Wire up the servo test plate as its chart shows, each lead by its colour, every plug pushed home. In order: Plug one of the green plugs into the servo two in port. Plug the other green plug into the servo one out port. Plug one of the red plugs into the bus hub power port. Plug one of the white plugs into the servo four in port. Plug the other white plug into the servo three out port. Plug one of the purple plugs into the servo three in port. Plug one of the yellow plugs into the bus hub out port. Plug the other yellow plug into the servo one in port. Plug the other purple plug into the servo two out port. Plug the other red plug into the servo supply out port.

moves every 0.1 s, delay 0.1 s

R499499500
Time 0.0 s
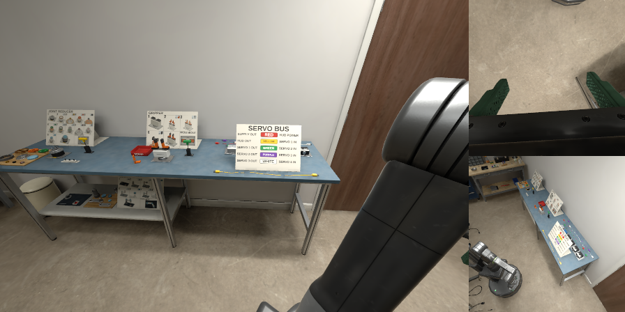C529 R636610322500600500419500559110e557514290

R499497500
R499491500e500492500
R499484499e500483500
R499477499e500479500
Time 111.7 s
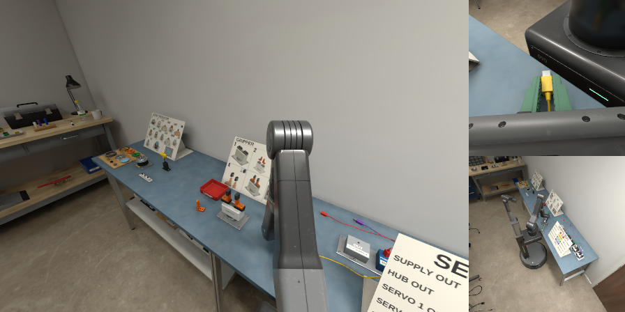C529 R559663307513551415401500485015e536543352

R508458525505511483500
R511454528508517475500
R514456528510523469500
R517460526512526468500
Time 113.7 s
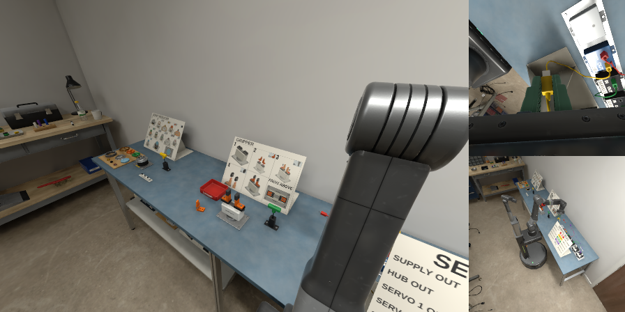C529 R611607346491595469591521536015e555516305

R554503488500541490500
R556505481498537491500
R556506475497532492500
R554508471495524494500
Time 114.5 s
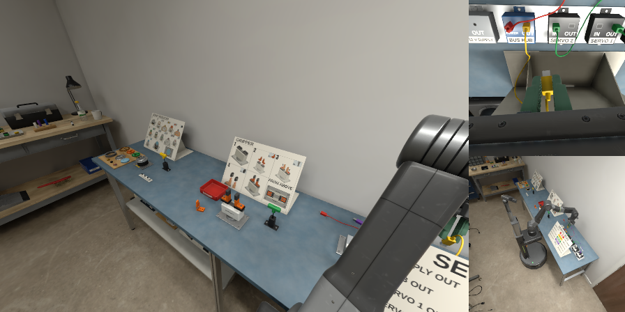C529 R659613328483595473586500448015e587531310

R544530474491504506500
R539538479491503505500
R533545484492503504500
R522548490495502503500
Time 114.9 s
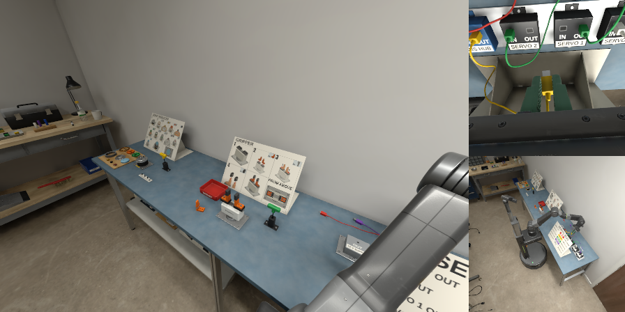C529 R679627317473588462582500443015e609551314

R513546494497501501500
R506534497499500500500
R501521499
R499509500
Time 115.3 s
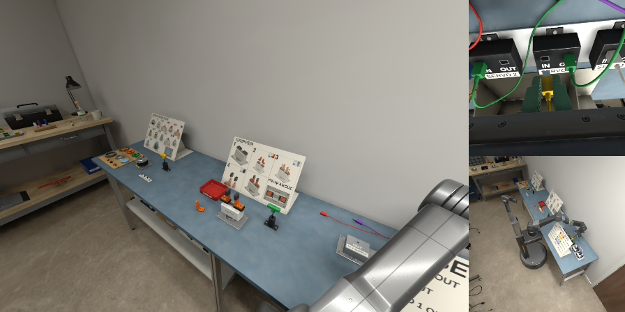C529 R686646314469585458581500441015e620568316

hold
hold
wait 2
R498499501
R497498501
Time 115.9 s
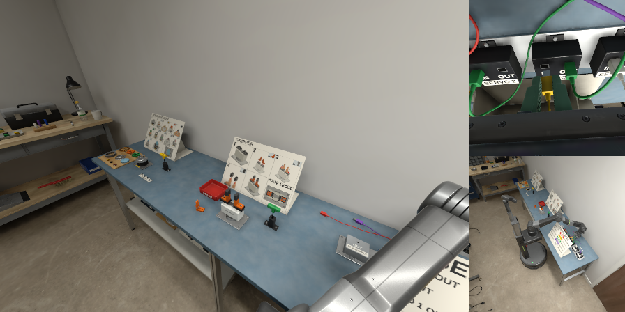C529 R686649314469585458581500441015e620568316

hold
hold
hold
R499503500
R499505500
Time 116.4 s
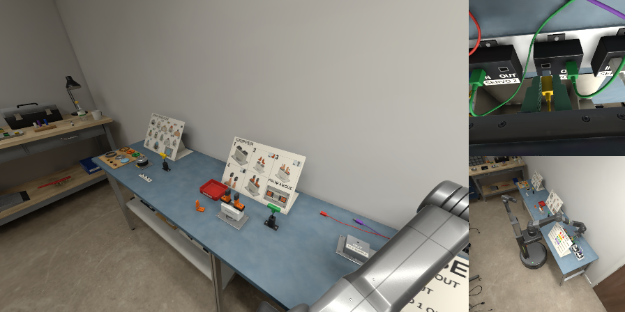C529 R686649314469585458581500441015e620568316

R498505500
R498503500
R499502500
R499502499
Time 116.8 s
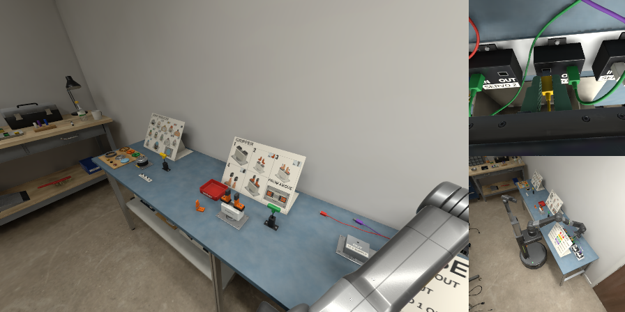C529 R686651314469585458581500441015e620569316

R499503499
R498504500
hold
hold
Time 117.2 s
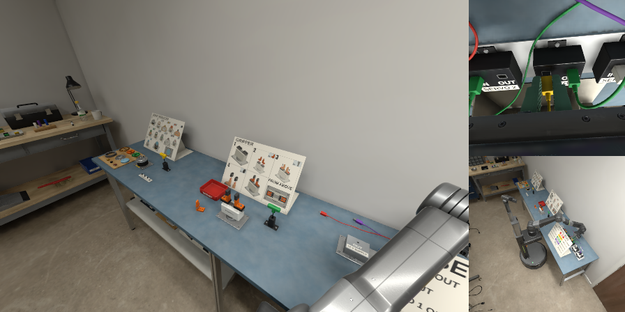C529 R686653314469585458581500441015e621570317

hold
hold
R498505499501500499500
R498509499
R498511499502500499500
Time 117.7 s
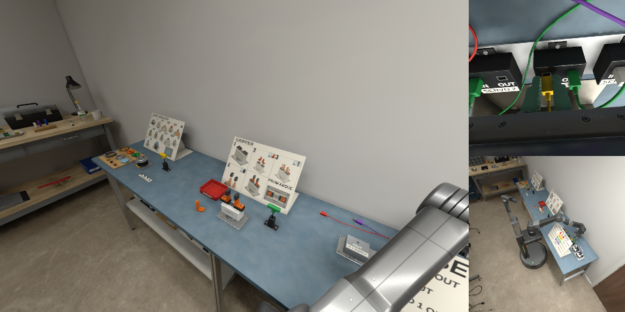C529 R686653314470586458581499441015e621570317

R498512499
hold
R498508499
hold
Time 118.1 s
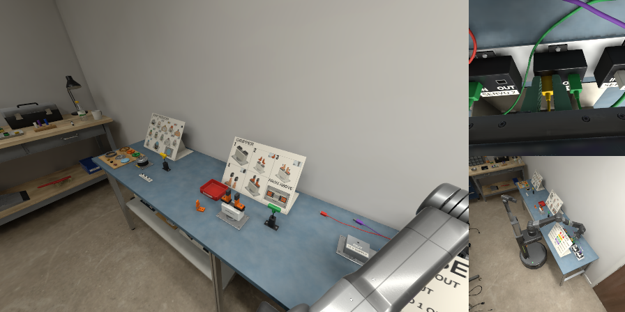C529 R687655314470586458581499441015e621570317

hold
R498503499
R498500499501500499513
R499499499
hold
R498498500
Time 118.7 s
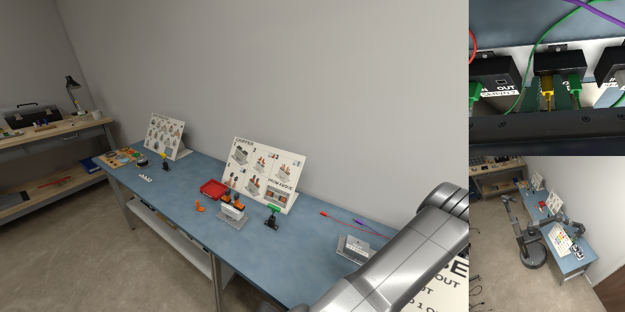C529 R686655314471586459581499441028e621569316

hold
hold
hold
R499493499
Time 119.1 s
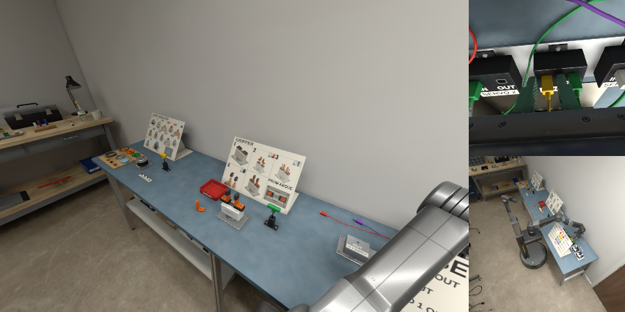C529 R686654314471587459581499441028e620569316

R499487499
R499483500
R499482501502500500500
R499482504509497501500
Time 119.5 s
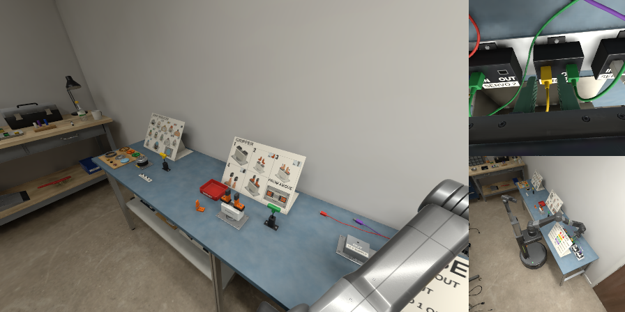C529 R686649314471587460581500441028e619567316

R500484509517493502500
R502485520523489501500
R503485531527485499500
R505485540528483496500
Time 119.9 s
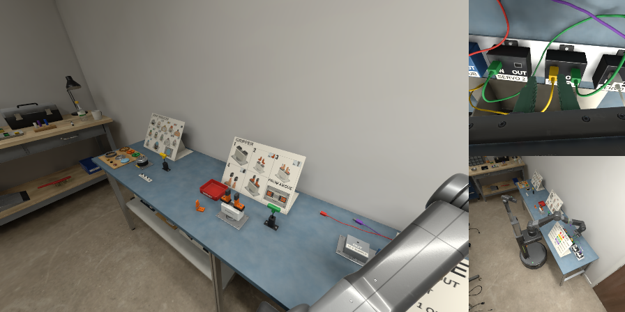C529 R687642321474595482588516455028e617560312

R506486544528482495500
R506488544527480494500
R503490542527479495500
R491494542527478498500
